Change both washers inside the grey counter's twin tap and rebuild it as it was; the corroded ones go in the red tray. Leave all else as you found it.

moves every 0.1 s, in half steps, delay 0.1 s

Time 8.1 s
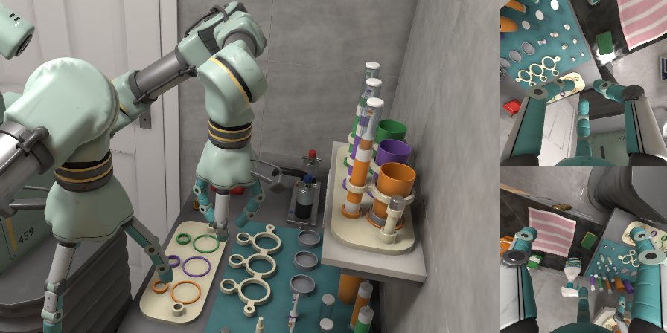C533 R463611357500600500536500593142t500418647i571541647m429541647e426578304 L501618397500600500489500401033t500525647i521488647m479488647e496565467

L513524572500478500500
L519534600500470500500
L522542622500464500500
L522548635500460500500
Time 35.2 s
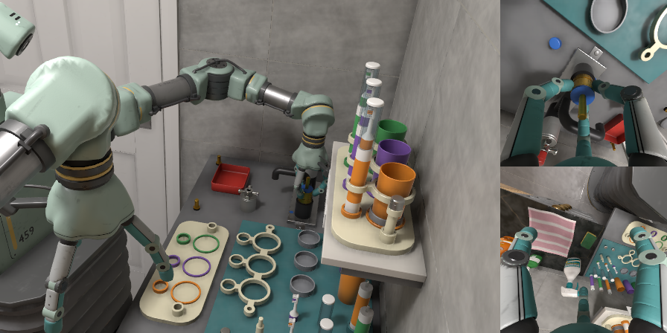C533 R463611358500600500536500593142t500418647i571541647m429541647e426578304 L552686521500600500444500417029t500522646i522488646m482489646e485618542

L499496498500370500500t500484493i482509491m516510490
L497496500500356500500t500483492i480511490m518511489e504504495
L498496501502350499500t500481491i478513488m521513487
L498496501502348499500t500479490i476514486m523513486
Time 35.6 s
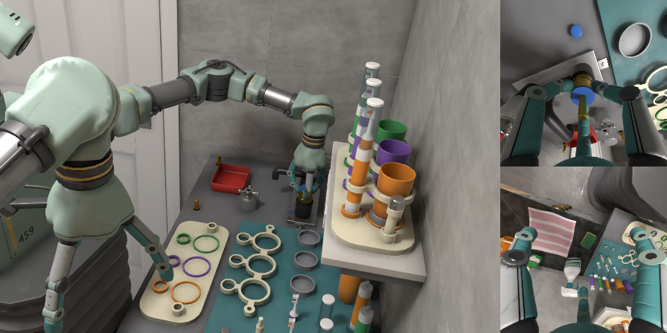C533 R463611358500600500536500593142t500418647i571541647m429541647e426578304 L552686520500600500496500400027t500521646i520488645m482490645e485619542

L498496501502346499500t500479489
L497496502502346499500
L497494502500346500500
L495496504500346500500
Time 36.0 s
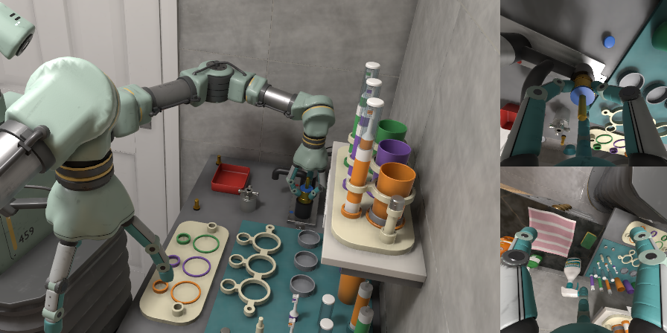C533 R463611358500600500536500593142t500418647i571541647m429541647e426578304 L552686520500600500576500435026t500520646i520488645m482491645e485619542

L495494504500346500500
L495496504501346502500e506502495
L495494504501346502500
L492496503501346502500
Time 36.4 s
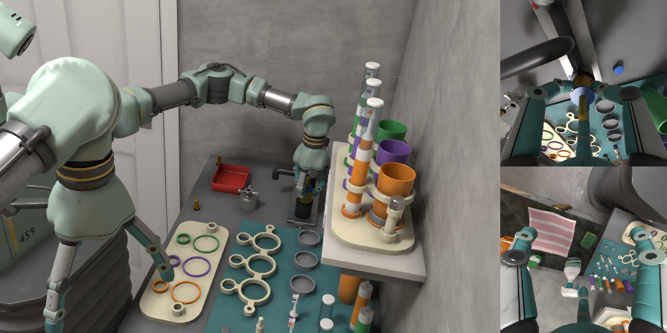C533 R464611358500600500536500593142t500418647i571541647m429541647e426578304 L553686520500600500600500510026t500520646i520488645m482491645e485621543

L492496503500346500500
L492496503500346500500
L491496501500346500500
L491496501501346502500
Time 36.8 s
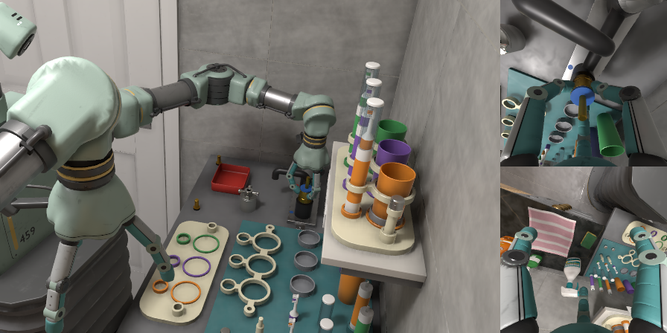C533 R464611358500600500536500593142t500418647i571541647m429541647e426578304 L553686520500600500562500579026t500520646i519488645m482491645e485621543

L491496501501346502500
L490496500500346503500
L490496500498346501500
L492496499498346501500
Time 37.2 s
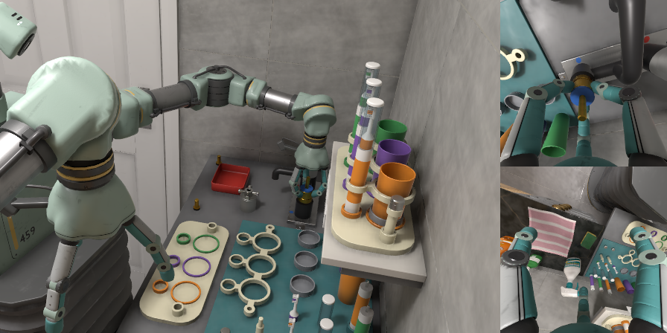C533 R464611358500600500536500593142t500418647i571541647m429541647e426578304 L553686521500600500485500599026t500520646i519487645m482491645e485623543

L492494499500346500500
L492494496500346500500e506504495
L492494496500358500500t500488495i485510493m515508493
L493496498500384500500t500498499i497502499m503502499
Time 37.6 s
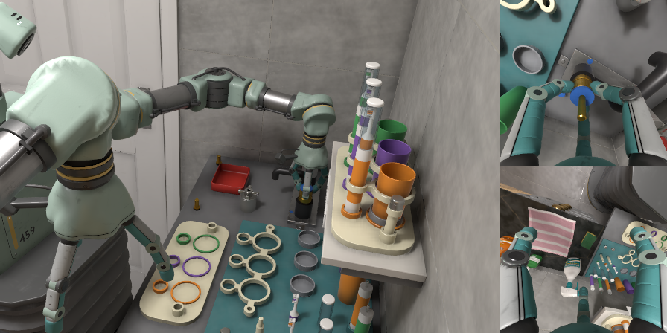C533 R463611358500600500536500593142t500418647i571541647m429541647e426578304 L553686521500600500424500565026t500520646i519487645m482490645e485624543

L495496496500418500500t500501500i501500500m499500500
L495496496t500503500i502499500m498499500
Lt500503500i502499500m497499500
Lt500506500i504497500m495498500
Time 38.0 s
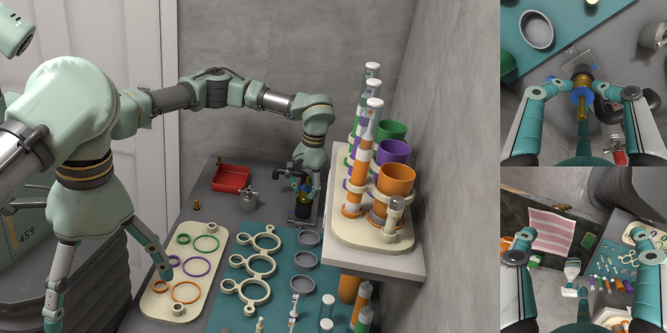C533 R463611358500600500536500593142t500418647i571541647m429541647e426578304 L552686521500600500401500517032t500523646i521486646m479489646e484624543

L497498500500498500500t500506500i505498500m495497500
Li503499500
Lt500503500
L496496498500510500500
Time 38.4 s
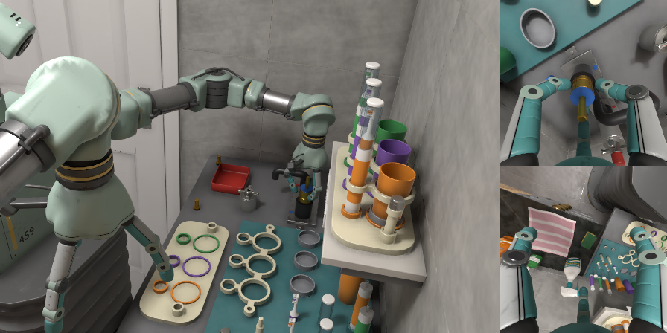C533 R463611358500600500536500593142t500418647i571541647m429541647e426578304 L552686521500600500401500515043t500529646i526484646m475486646e485624543

L496496498500534500500
L496496498500566500500
L497496500500602500500
L497496500500628500500
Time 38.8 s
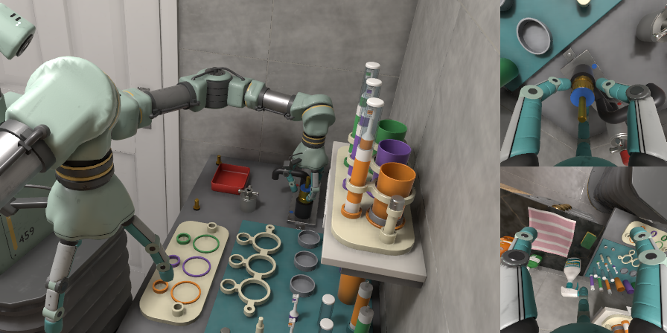C533 R463611358500600500536500593142t500418647i571541647m429541647e426578304 L552686521500600500406500534044t500530646i526484646m474485646e485624543

L497496500500642500500
L497496500500648500500
L497496500500650500500
L499496498500652500500
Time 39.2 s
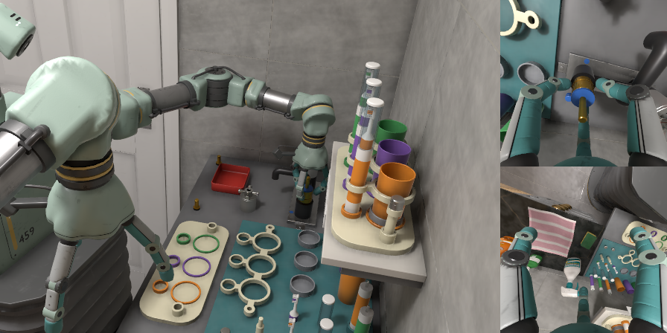C533 R463611358500600500536500593142t500418647i571541647m429541647e426578304 L552686521500600500453500588044t500530646i526484646m474485646e485623543

L496496498500652500500
L498496497500652500500
L496496498500652500500
L497496500500652500500e506488495
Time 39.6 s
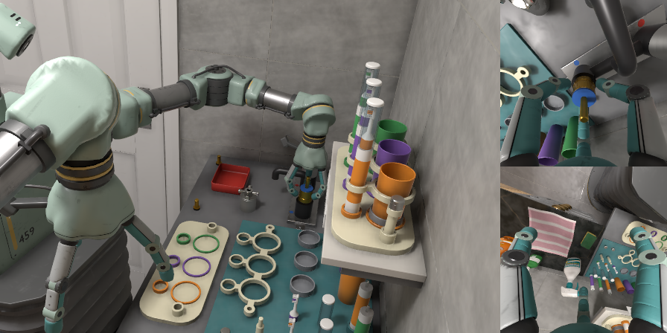C533 R463611358500600500536500593142t500418647i571541647m429541647e426578304 L552686521500600500530500595044t500530646i526484646m474485646e485622543

L497496500500652500500
L497496500500650500500
L496496498500650500500
L496496498500650500500
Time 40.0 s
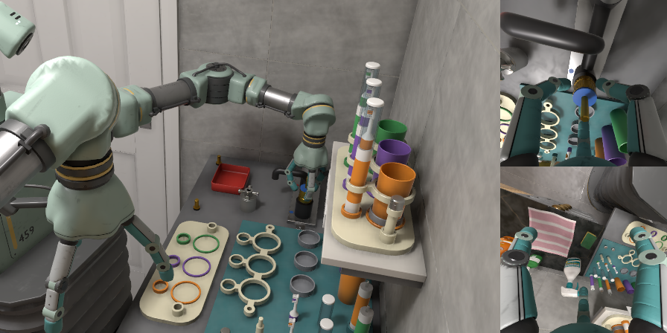C533 R463611358500600500536500593142t500418647i571541647m429541647e426578304 L552686521500600500589500545044t500530646i526484646m474485646e485621543

L496496498500652500500
L497496500500652500500
L497496500499652498500
L497498500500652500500
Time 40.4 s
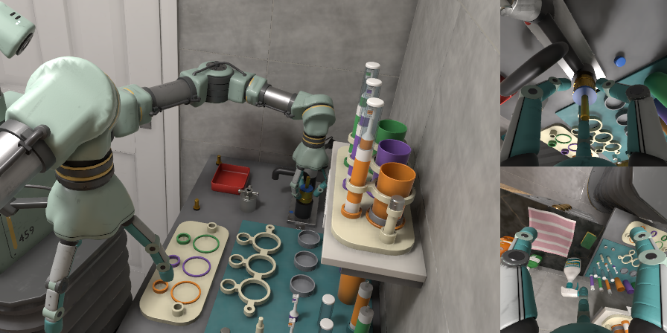C533 R463611358500600500536500593142t500418647i571541647m429541647e426578304 L552686521500600500594501467044t500530646i526484646m474485646e485620543

L497496500499652498500
L497496500500652500500
L499496498500650500500
Re501500502 L496496498500650500500t500496500i497502500m504502500e507488492
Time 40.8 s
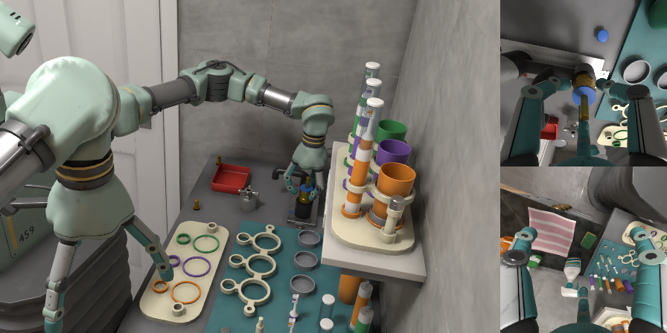C533 R463611358500600500536500593142t500418647i571541647m429541647e426578304 L552686521500600500542500409044t500530646i526484646m474485646e485619543

L496496498500650500500
L496496498500644500500m504502500
L497496500500622500500t500496500i497502500m504502500
L497496500500594500500i497502500m504502500
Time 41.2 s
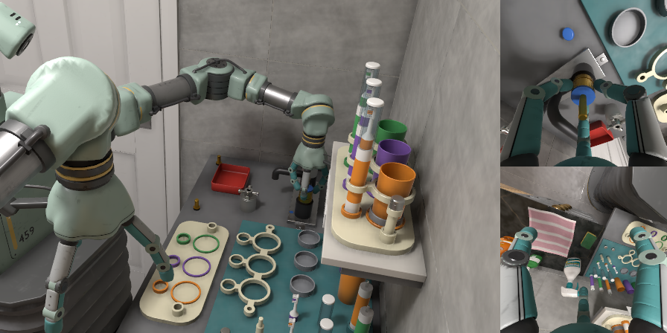C533 R463611358500600500536500593142t500418647i571541647m429541647e426578304 L552686521500600500466500406036t500526646i523486646m478487646e485617543

L497496500500556500500t500496500m504502500
Lt500496500i502500500m504502500
L496496498500510500500t500501500m504502500
L497496500500492500500t500495498i493506497m507504497
